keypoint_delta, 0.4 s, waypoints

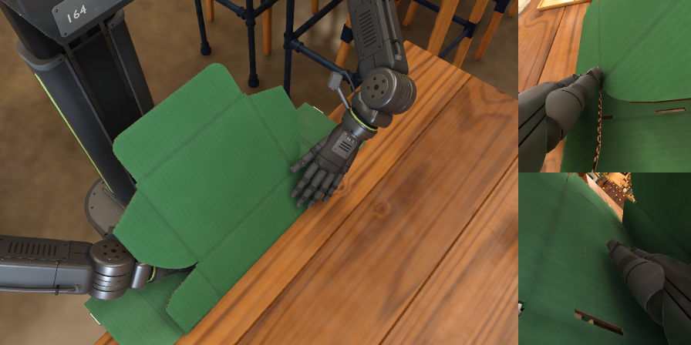R -117 787 296, 27 95 13, 85 -30 44, 25, tips 46 87 62, 23 121 81, 4 129 85, -15 121 82, -34 103 72. L 78 724 455, -39 87 30, 41 -13 90, 25, tips 46 -87 63, 23 -121 81, 4 -129 86, -15 -121 81, -34 -105 70. Base. Camera 1532, -2 86 51, 100 2 0

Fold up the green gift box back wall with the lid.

R502509500502496504477508491i501497504m495479517r502495505 L492502507513509486516507494t499500500i498507507m500500500 B500500500
